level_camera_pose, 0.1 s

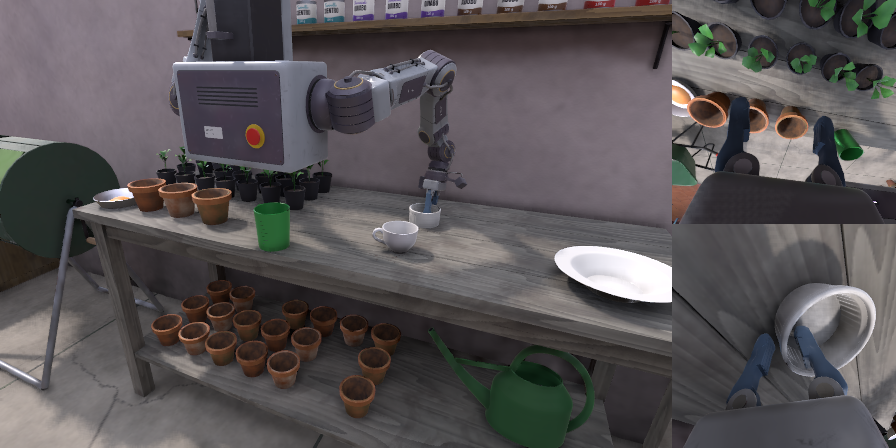R 281 396 1083, -15 97 -21, -56 -25 -79, 23. L -348 149 1262, 0 100 0, 89 0 -46, 72. Base. Camera 1223, 0 38 93, 100 0 0
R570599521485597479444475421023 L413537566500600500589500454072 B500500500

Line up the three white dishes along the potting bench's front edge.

R570599521485597479444475421000
